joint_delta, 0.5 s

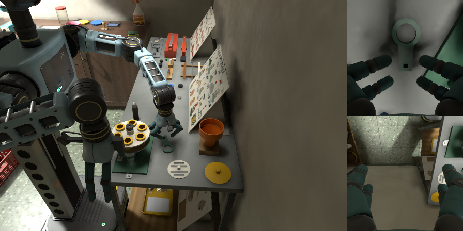R joints -15 106 30 106 -71 99 114, 404 -401 1147, 0 0 -100, 0 100 0, 112, tips 19 -66 131, 19 66 131, -19 66 131, -19 -66 131. L joints 83 6 -100 67 -93 77 -99, 509 -15 899, 0 0 -100, -95 -32 0, 35, tips 19 26 110, 19 -25 110, -19 -25 110, -19 26 110. Torso joints 740. Base. Camera 588 -749 1631, -5 77 -64, 100 6 0

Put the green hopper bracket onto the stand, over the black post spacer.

Rt500500500i500500500m500500500r500500500 L468487484471484470491501t500501500i500500500m500500500r500500500 B500500500
